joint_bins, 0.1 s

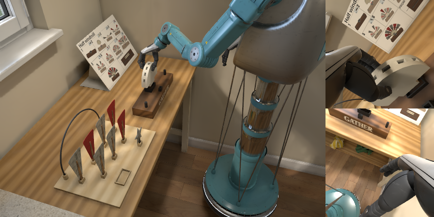R joints -20 8 -22 122 10 -78 15, 223 -82 988, -36 19 -91, 92 26 -30, 96, tips 15 -12 123, 21 106 124, 4 106 125. L joints 26 11 -28 74 -16 -78 47, 517 260 999, -11 23 -97, -90 -43 0, 25, tips 15 -25 124, 22 -64 125, 4 -65 125. Torso joints 564. Base. Camera -353 1062 1736, 53 -55 -65, -73 -68 -2

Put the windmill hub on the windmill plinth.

128 128 128 128 128 128 128 255 128 128 128 128 128 128 128 128 128 128 128 128 124 127 131 129 26 128 128 128 128 128 128 128 128 128 128 128 128 128
